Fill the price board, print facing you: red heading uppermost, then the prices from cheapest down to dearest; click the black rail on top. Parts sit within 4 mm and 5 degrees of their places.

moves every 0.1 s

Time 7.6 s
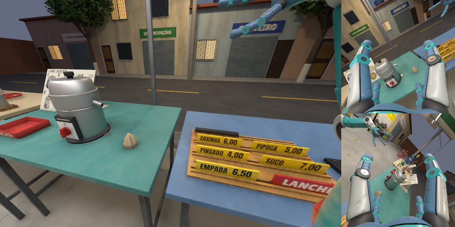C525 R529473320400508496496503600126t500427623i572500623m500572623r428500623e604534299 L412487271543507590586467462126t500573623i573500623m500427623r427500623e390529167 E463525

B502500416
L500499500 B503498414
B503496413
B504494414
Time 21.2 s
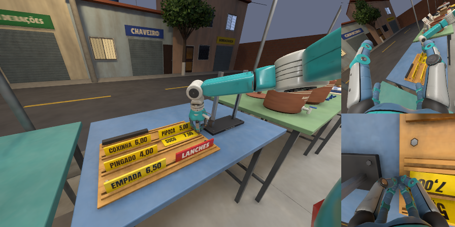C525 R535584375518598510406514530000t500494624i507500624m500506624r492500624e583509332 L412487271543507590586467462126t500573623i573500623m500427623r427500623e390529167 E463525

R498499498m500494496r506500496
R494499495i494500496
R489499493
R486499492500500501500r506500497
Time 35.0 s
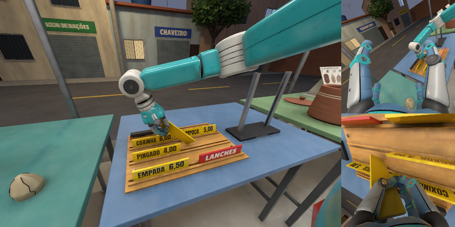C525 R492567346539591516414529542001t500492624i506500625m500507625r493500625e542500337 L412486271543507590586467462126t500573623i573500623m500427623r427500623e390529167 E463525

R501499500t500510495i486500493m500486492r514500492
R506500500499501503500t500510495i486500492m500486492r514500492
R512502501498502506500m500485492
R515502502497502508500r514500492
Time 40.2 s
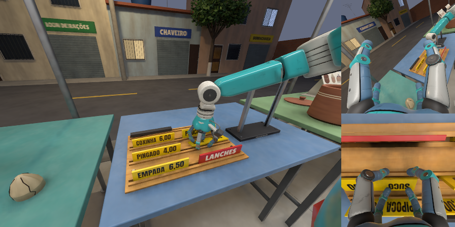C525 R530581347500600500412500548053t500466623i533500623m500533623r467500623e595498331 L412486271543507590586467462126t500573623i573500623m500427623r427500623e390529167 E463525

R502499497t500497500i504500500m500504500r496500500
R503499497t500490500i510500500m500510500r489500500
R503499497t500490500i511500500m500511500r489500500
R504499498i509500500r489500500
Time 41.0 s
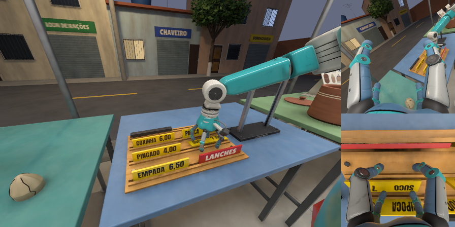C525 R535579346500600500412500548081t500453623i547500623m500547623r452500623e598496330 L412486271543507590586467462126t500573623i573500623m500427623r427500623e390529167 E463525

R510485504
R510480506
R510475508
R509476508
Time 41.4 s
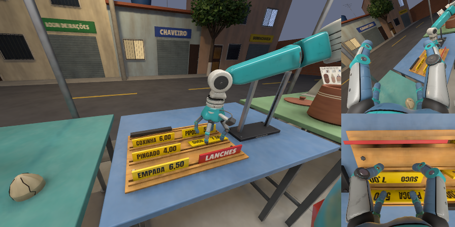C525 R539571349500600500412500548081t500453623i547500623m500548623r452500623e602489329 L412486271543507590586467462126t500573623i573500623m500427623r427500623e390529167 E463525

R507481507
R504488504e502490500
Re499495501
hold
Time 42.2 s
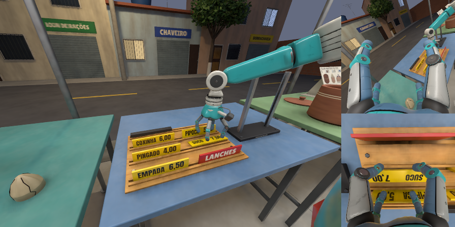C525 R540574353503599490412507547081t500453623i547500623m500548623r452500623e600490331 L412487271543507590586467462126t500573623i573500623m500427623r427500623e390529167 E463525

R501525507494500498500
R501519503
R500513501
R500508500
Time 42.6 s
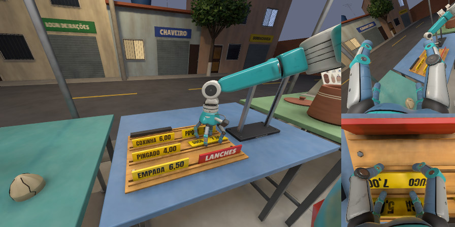C525 R541582355504599486412510547081t500453623i547500623m500548623r452500623e596496331 L412487271543507590586467462126t500573623i573500623m500427623r427500623e390529167 E463525

R500506500
hold
hold
hold
R501500497m500501500
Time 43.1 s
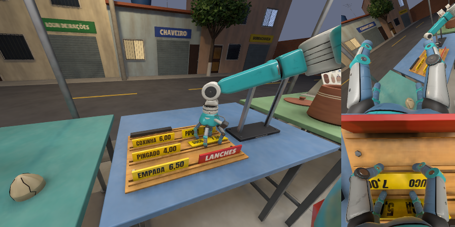C525 R540583355504599487412510547081t500453623i547500623m500547623r453500623e596497331 L412487271543507590586467462126t500573623i573500623m500427623r427500623e390529167 E463525

R502500495
R503499492
R503499491
R503500491
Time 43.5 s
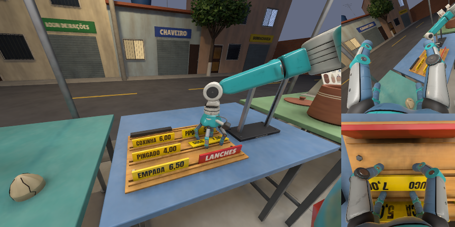C525 R541583352504599487412510547082t500453623i547500623m500548623r452500623e597496331 L412487271543507590586467462126t500573623i573500623m500427623r427500623e390529167 E463525

R503500491
R503500493501500501500r501500500
R502499495503500501500
R501499498505500502500
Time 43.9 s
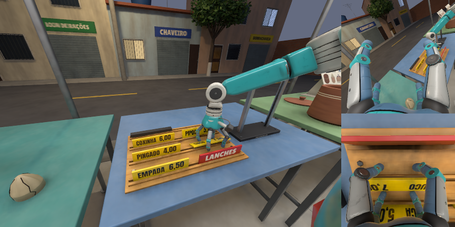C525 R542583350503599489412508547082t500453623i547500623m500548623r452500623e599496330 L412487271543507590586467462126t500573623i573500623m500427623r427500623e390529167 E463525

R500499500507500502500r501500500
R500499500507500502500
R501499500506500502500
hold
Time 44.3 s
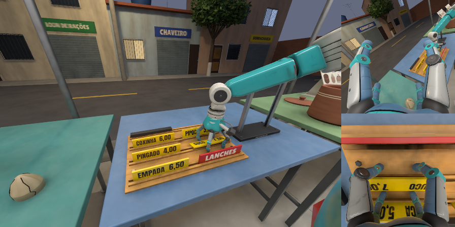C525 R542583350500600499412501548082t500453623i547500623m500548623r452500623e602495329 L412487271543507590586467462126t500573623i573500623m500427623r427500623e390529167 E463525

R500498500
R500498500501500500500
hold
hold
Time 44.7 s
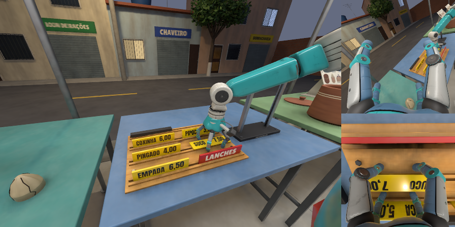C525 R542583350500600500412500548082t500453623i547500623m500548623r452500623e602494328 L412487271543507590586467462126t500573623i573500623m500427623r427500623e390529167 E463525

R500499501t500504500i496500500m500496500r504500500
R499499503t500512500i488500500m500488500r512500500
Ri488500500m500488500r512500500
Rt500501500i498500500m500498500r502500500
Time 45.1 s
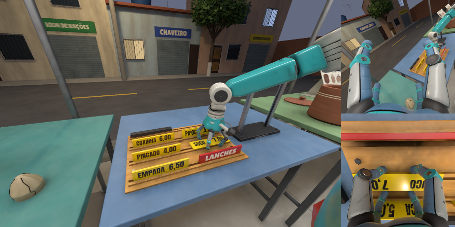C525 R542583351500600500412500548065t500461624i539500623m500540623r460500623e602495329 L412487271543507590586467462126t500573623i573500623m500427623r427500623e390529167 E463525

Rt500504499i493500499m500493499r507500499
Rt500511497i485500496m500485496r515500496
Rt500515495i479500494m500479494r521500494
Rt500514496m500481495r520500495
Ri481500495
Rt500512497
R501498500
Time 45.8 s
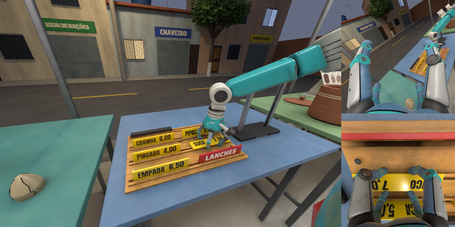C525 R542583351500600500412500548061t500463622i537500622m500538622r462500622e601495329 L412487271543507590586467462126t500573623i573500623m500427623r427500623e390529167 E463525

R501493500
R500489500
R500487500
R501486500
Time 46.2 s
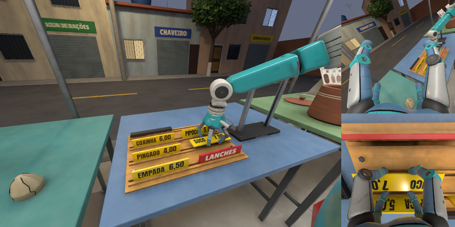C525 R542579351500600500412500548061t500463622i537500622m500538622r462500623e602493329 L412487271543507590586467462126t500573623i573500623m500427623r427500623e390529167 E463525

R499480499
R496474500
R495467501
R494462500
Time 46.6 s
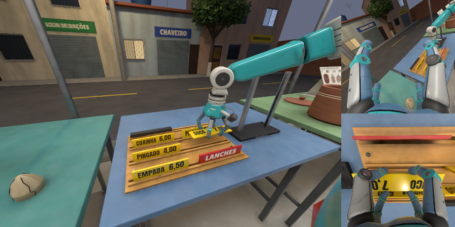C525 R540568351500600500412500548061t500463622i537500622m500538622r462500623e603487329 L412487271543507590586467462126t500573623i573500623m500427623r427500623e390529167 E463525

R494460500e500480502
R493461500e500479502
R494467501
R496475501
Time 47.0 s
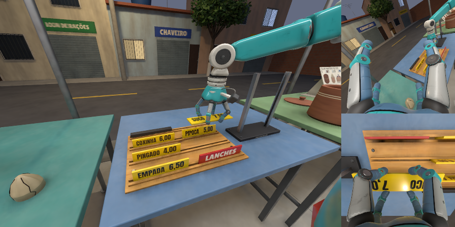C525 R537553352500600501412500548061t500463622i537500622m500538622r462500623e604479330 L412487271543507590586467462126t500573623i573500623m500427623r427500623e390529167 E463525

R498486500
hold
hold
hold
B500500495
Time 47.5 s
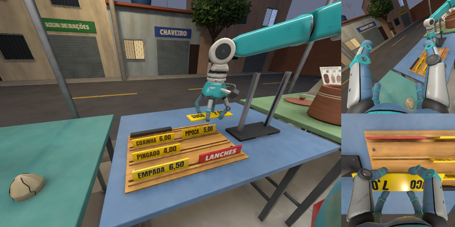C525 R537551352500600500412500548061t500463622i537500622m500538622r462500623e603478330 L412487271543507590586467462126t500573623i573500623m500427623r427500623e390529167 E463525

B500500482
R501498499 B500500462
R503498499 L502498500 B500499448
B500498444
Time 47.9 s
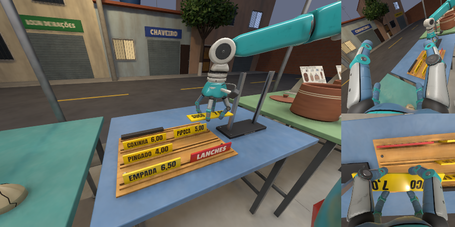C525 R537551352500600500412500548061t500463622i537500622m500538622r462500623e603478330 L412487271543507590586467462126t500573623i573500623m500427623r427500623e390529167 E463525

B500496448
B500495461
L500499499 B500494481
R499499500
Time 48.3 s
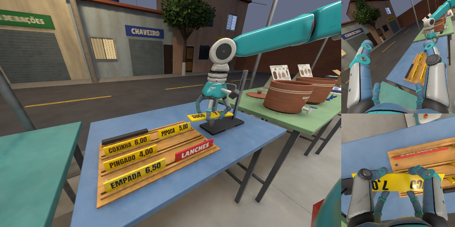C525 R537551352500600500412500548061t500463622i537500622m500538622r462500623e604478330 L412487272543507590586467462126t500573623i573500623m500427623r427500623e390529167 E463525

L500499498
R500498499
hold
hold
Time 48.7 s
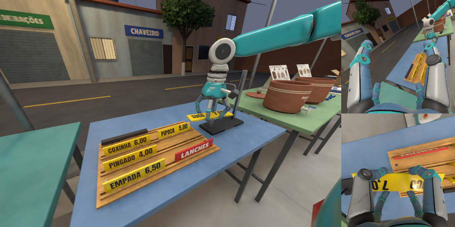C525 R537551352500600500412500548061t500463622i537500622m500538622r462500623e603478330 L412487271543507590586467462126t500573623i573500623m500427623r427500623e390529167 E463525

Ri482499495r519499495
Ri481499495r519499495
Ri481499495r519499495
Ri481499495r519499495
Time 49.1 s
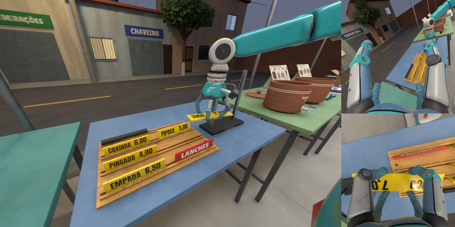C525 R537551352500600500412500548061t500463622i537500622m500538622r462500622e603478330 L412487271543507590586467462126t500573623i573500623m500427623r427500623e390529167 E463525

R500498500500501500500i482499495r519499495 B500500500
R500490499500506500500i482499495r519499495
R500482499500512500500i481498495r519498495
R501476499500516500500i481498495r519498495
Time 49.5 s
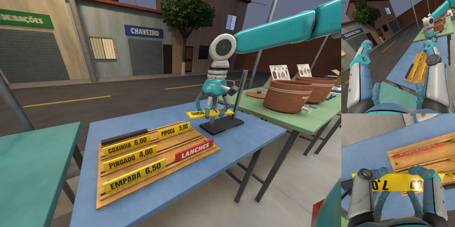C525 R537548352500600500417500555061t500463622i537500622m500538622r462500622e604476329 L412487271543507590586467462126t500573623i573500623m500427623r427500623e390529167 E463525

R501473499500519500500i481498495r519498495
R500472500500520500500i482498495r519498495
R500473499500519500500i482498495r519498495
R500473499500519501500i481498495r519498495
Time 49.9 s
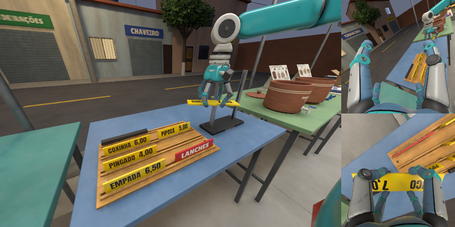C525 R537537352500600500435500576061t500463622i537500622m500538622r462500622e605471329 L412487271543507590586467462126t500573623i573500623m500427623r427500623e390529167 E463525

R501472499500519501500i481498495r519498495
R501472499500519500500i481498495r519498495
R500473500500519500500i481498495r519498495
R500473500500519500500i481498495r519498495
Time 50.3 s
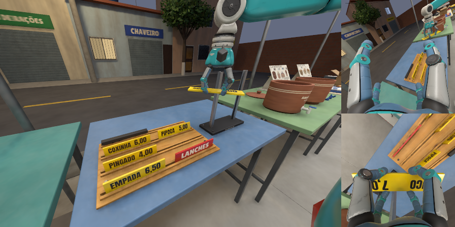C525 R537525352500600501460499592061t500463622i537500622m500538622r462500622e605467328 L412487271543507590586467462126t500573623i573500623m500427623r427500623e390529167 E463525

R500473499499519500500i481498495r519498495
R500472499499519500500i481498495r519498495
R500472499500520500500i481498495r519498495
R501473499500520500500i481498495r519498495
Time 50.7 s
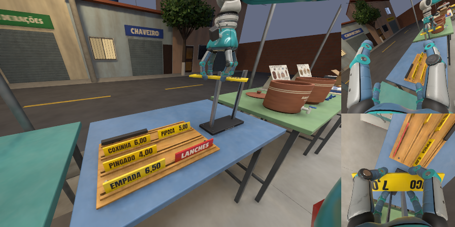C525 R537514352500600500488500599061t500463622i537500622m500538622r462500622e605463327 L412487271543507590586467462126t500573623i573500623m500427623r427500623e390529167 E463525

R501473500500519500500i481498495r519498495
R501473500500519500500i481498495r519498495
R500473499500519500500i481498495r519498495
R501475501500519500500i481498495r519498495
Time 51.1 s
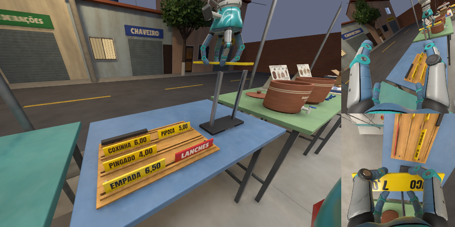C525 R537503352500600500517500599061t500463622i537500622m500538622r462500622e604460327 L412487271543507590586467462126t500573623i573500623m500427623r427500623e390529167 E463525

R503477502500519500500i481498495r519498495
R506480504500519500500i481498495r519498495
R507482506500519500500i481498495r519498495
R509486508500519500500i481498495r519498495
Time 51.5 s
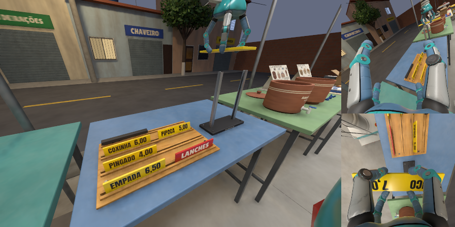C525 R539494354500600500544500590061t500463622i537500622m500538622r462500622e604458327 L412487271543507590586467462126t500573623i573500623m500427623r427500623e390529167 E463525

R511489511500519500500i481498495r519498495
R514492513500519500500i481498495r519498495
R516495514500519500500i481498495r519498495
R518497516500519500500i481498495r519498495
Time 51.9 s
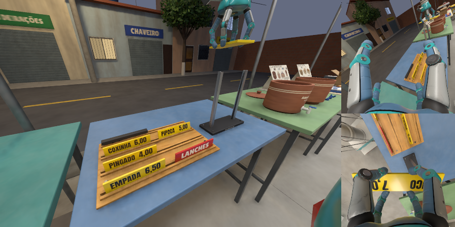C525 R544491359500600500568500574061t500463622i537500622m500538622r462500622e605457325 L412487271543507590586467462126t500573623i573500623m500427623r427500623e390529167 E463525

R518499518501519500500i481498495r519498495
R519499518501520500500i481498495r519498495
R519499518500520500500i481497495r519497495
R519499518500519500500i481497495r519497495
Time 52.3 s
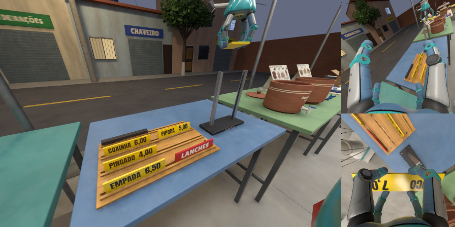C525 R552491367500600500586500551061t500463622i537500622m500538622r462500622e607456324 L412487271543507590586467462126t500573623i573500623m500427623r427500623e390529167 E463525

R519500518500519500500i481497495r519497495
R519500517500519500500i481497495r519497495
R518499517500519500500i481497495r519497495
R518499518501519500500i481497495r519497495
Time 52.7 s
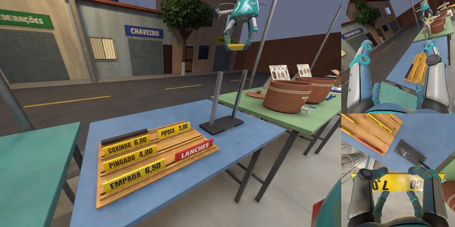C525 R560492375500600500597500525061t500463622i537500622m500538622r462500622e608457324 L412487271543507590586467462126t500573623i573500623m500427623r427500623e390529167 E463525

R518499518501519500500i481497495r519497495
R519499518500519500500i481497495r519497495
R519499518500519500500i481497495r519497495
R518500518500519500500i481497495r519497495
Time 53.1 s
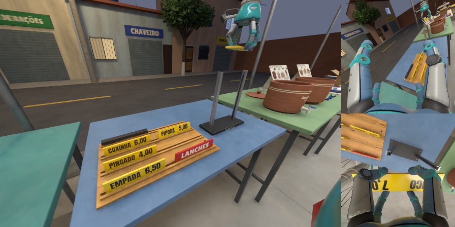C525 R568492383500600500600500496061t500463622i537500622m500538622r462500622e606458325 L412487271543507590586467462126t500573623i573500623m500427623r427500623e390529167 E463525

R518500517500519500500i481497495r519497495e495500504
R515499514500516500500i481497495r519497495e496499502
R512498510501512500500i481497495r519497495
R507499505501507500500i481497495r519497495
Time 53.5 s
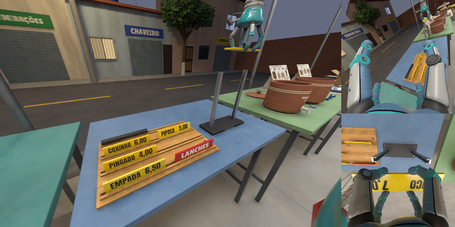C525 R574492389500600500596500473061t500463622i537500622m500538622r462500622e605458326 L412487271543507590586467462126t500573623i573500623m500427623r427500623e390529167 E463525

Ri481497495r519497495
Ri481497495r519497495
Ri481497495r519497495
R500500501i481497495r519497495
R498513507499499499500i481497495r519497495
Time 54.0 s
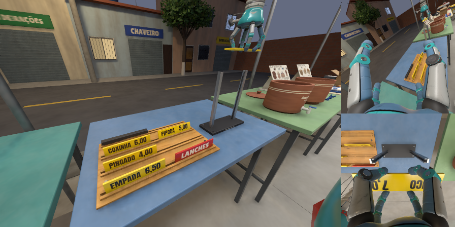C525 R575493390500600501596500471061t500463622i537500622m500538622r462500622e605458326 L412487271543507590586467462126t500573623i573500623m500427623r427500623e390529167 E463525

R495528513498499499500i481497495r519497495
R495533514i481497495r519497495
R497529510i481497495r519497495
R499523504i481497495r519497495
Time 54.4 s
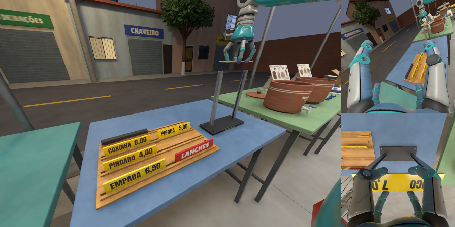C525 R573505395501600498596499471061t500463622i537500622m500538622r462500622e601463330 L412487271543507590586467462126t500573623i573500623m500427623r427500623e390529167 E463525

R500519500500500500500i481497495r519497495
R500514499i481497495r519497495
R500508500i481497495r519497495
Ri481497495r519497495
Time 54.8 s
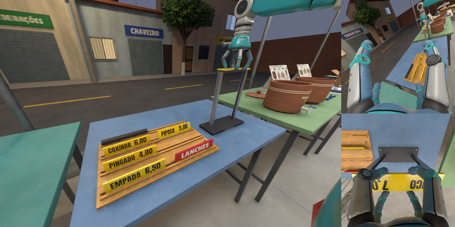C525 R573512396501600498596499471061t500463622i537500622m500538622r462500622e601465330 L412487271543507590586467462126t500573623i573500623m500427623r427500623e390529167 E463525

R501499499i481497495r519497495
Ri481497495r519497495
Ri481497495r519497495
Ri481497495r519497495
Ri481497495r519497495
Rt500507499i489498498m500490498r511498498
Rt500501500i499500500m500499500r501500500
Rt500499500i501500500m500501500r499500500
Rt500498500i502500500m500502500r498500500
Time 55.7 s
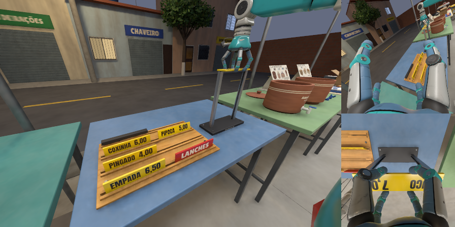C525 R573512396501600498596499471065t500461623i539500623m500540623r460500623e602465330 L412487271543507590586467462126t500573623i573500623m500427623r427500623e390529167 E463525

Rt500497500i503500500m500503500r497500500
Rt500494500i506500500m500506500r494500500
Rt500493500i507500500m500506500r494500500
Rt500496500i504500500m500503500r496500500
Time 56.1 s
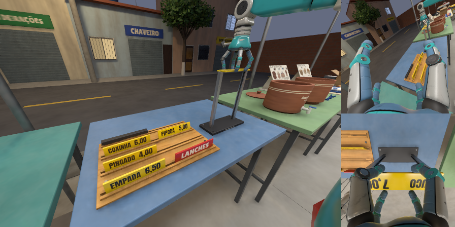C525 R573512396501600498596499471077t500455623i545500623m500545623r455500623e601465330 L412487271543507590586467462126t500573623i573500623m500427623r427500623e390529167 E463525

Rr499500500
hold
R500492499
R501477499
R503467495502500501500t500508500i492500500m500492500r508500500
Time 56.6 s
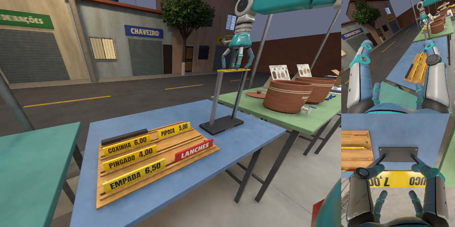C525 R573508396501600498596499471078t500454623i545500623m500545623r454500623e601464330 L412487271543507590586467462126t500573623i573500623m500427623r427500623e390529167 E463525

R506469488506500503500t500512500i488500500m500488500r512500500
R511475480510500505500t500512500i488500500m500488500r512500500
R515482474514500507500t500511500i488500500m500488500r512500500
R516485470516500509500t500503499i495500499m500496499r505500499
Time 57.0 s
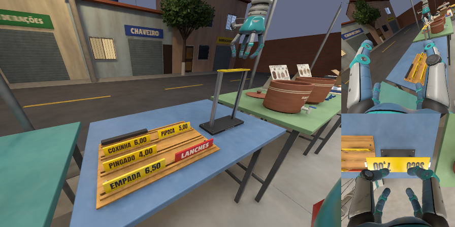C525 R577498389494599513596509472051t500468623i533500623m500533623r467500623e613455318 L412487271543507590586467462126t500573623i573500623m500427623r427500623e390529167 E463525

R515487468516500509500t500502500i499500500m500499500r501500500
R514489470514500508500t500502500i498500500m500498500r502500500e520463441
R512491477512500507500t500508499i490500498m500490498r510500498
R508494486508500505500t500501500i499500500m500499500r501500500
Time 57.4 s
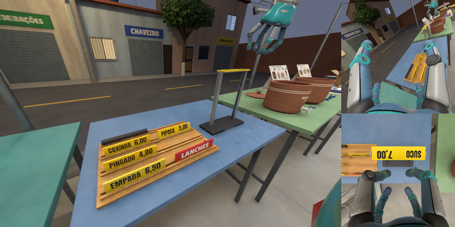C525 R583493377483593533594526476043t500472623i528500622m500528622r472500622e623440294 L412487271543507590586467462126t500573623i573500623m500427623r427500623e390529167 E463525

R504497493t500505498i493500498m500493498r507500498
R501499498500500501500t500498501i502500501m500502501r498500501
hold
hold
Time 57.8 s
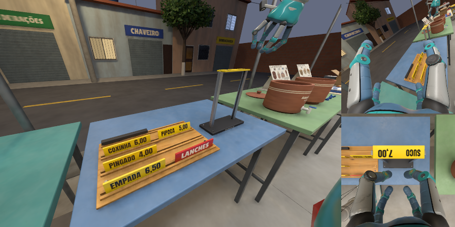C525 R584493376481591536593529476040t500473623i526500622m500526622r474500622e623438290 L412487271543507590586467462126t500573623i573500623m500427623r427500623e390529167 E463525

Rm500501501
hold
R500498501
hold
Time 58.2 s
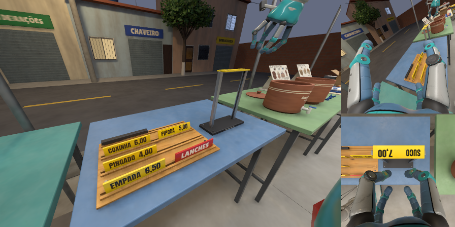C525 R584493376481591536593529476042t500472623i527500623m500528623r472500623e623438290 L412487271543507590586467462126t500573623i573500623m500427623r427500623e390529167 E463525

hold
hold
hold
R500501501501500500500
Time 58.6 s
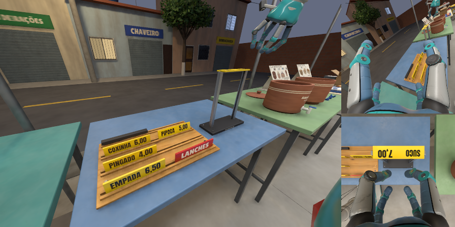C525 R583493376481591536593528476042t500472623i527500623m500528623r472500623e623438291 L412487271543507590586467462126t500573623i573500623m500427623r427500623e390529167 E463525

R500504503503500501500
R500507505504500502500
R500509508505500502500
R500513510507500503500
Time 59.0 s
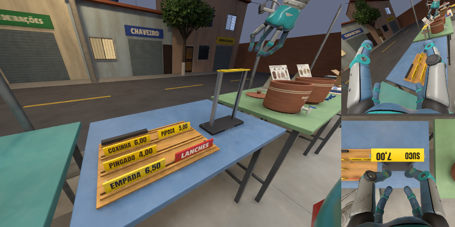C525 R583496378479589540592532478042t500472623i527500623m500528623r472500623e623439291 L412487271543507590586467462126t500573623i573500623m500427623r427500623e390529167 E463525

R500516511509499503500
R501517511510499504500
R500518510511499505500
R500519509512500506500
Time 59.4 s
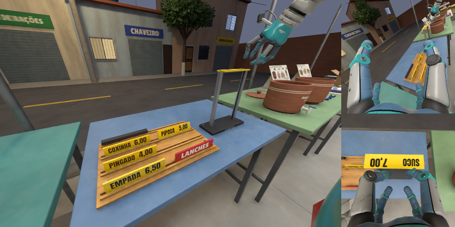C525 R583503383473581552590540484042t500472623i527500623m500528623r472500623e624439291 L412487271543507590586467462126t500573623i573500623m500427623r427500623e390529167 E463525

R500519507513499506500
R501518504514499506500
R501516501514499507500
R501514498514499508500
